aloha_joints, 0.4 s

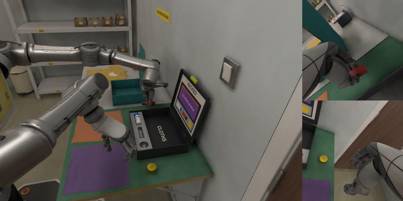R joints 78 72 -68 119 -119 91 -86, 569 -266 202, 0 0 -100, 86 -50 0, 57, tips 13 14 134, 25 87 136, 6 88 135, -11 88 131. L joints 84 25 -83 36 -116 94 -67, 782 199 78, 0 -3 -100, -9 -100 3, 15, tips 16 -34 134, 26 -65 136, 7 -66 135, -11 -45 62. Torso joints 693. Base. Camera 563 -743 701, 20 82 -53, 97 -22 2
[1.469, 0.434, -1.455, 0.620, -2.016, 1.641, -1.173, 0.15, 0.016, -0.034, 0.134, 0.026, -0.065, 0.136, 0.007, -0.066, 0.135, -0.011, -0.045, 0.062, 1.369, 1.261, -1.185, 2.074, -2.080, 1.590, -1.507, 0.55, 0.013, 0.014, 0.134, 0.025, 0.087, 0.136, 0.006, 0.088, 0.135, -0.011, 0.088, 0.131, 0.693, 0.000, 0.000, 0.000]

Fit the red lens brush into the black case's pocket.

[1.499, 0.486, -1.457, 0.758, -2.006, 1.651, -1.185, 0.01, 0.017, -0.048, 0.130, 0.024, -0.057, 0.133, 0.007, -0.060, 0.132, -0.011, -0.046, 0.060, 1.369, 1.262, -1.185, 2.075, -2.080, 1.590, -1.507, 0.55, 0.012, 0.014, 0.134, 0.025, 0.087, 0.136, 0.006, 0.088, 0.135, -0.011, 0.088, 0.131, 0.693, 0.000, 0.000, 0.000]
